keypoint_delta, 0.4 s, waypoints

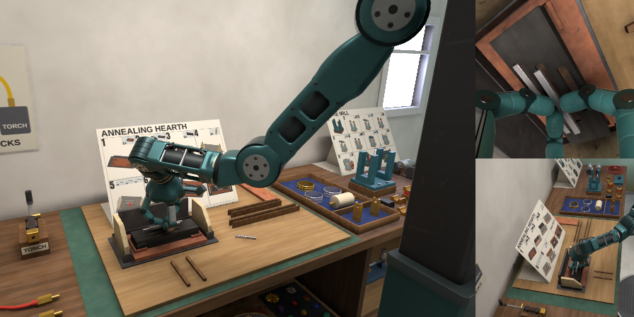R -182 456 832, -9 99 11, -49 5 -87, 6, tips 0 -10 134, 13 8 136, -8 5 135. Base. Camera 1320, 1 30 95, 100 -3 0

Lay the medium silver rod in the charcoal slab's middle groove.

R498501499504500497511501508t500501499i494497496m503498498 B500500500
